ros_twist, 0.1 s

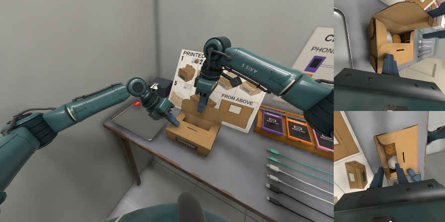R 531 -68 143, -7 4 -100, -91 40 8, 33. L 487 28 84, 1 -68 -74, -52 -63 58, 0. Base. Head 8 40. Camera 113 12 461, 76 11 -64, 14 -99 0

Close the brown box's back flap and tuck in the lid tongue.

right_twist: {linear: {x: -0.089, y: 0.043, z: -0.035}, angular: {x: -0.15, y: -0.20, z: 0.00}}
right_gripper: {position: 0.032}
left_twist: {linear: {x: 0.000, y: 0.000, z: 0.000}, angular: {x: 0.00, y: 0.00, z: 0.00}}
left_gripper: {position: 0.000}
cmd_vel: {linear: {x: 0.000, y: 0.000}, angular: {z: 0.00}}
head: {pan: 0.00, tilt: 0.00}
